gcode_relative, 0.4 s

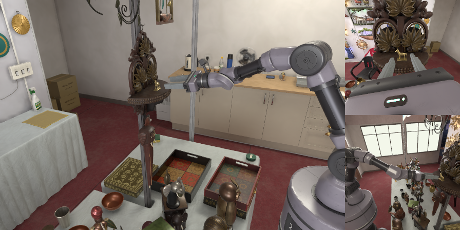R 399 -624 1558, 66 -73 -20, -69 -69 23, 52. Camera 784 371 1914, -33 -84 -44, -93 37 -1

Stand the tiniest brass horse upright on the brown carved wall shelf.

G91 G1 X-36.2 Y40.0 Z17.2
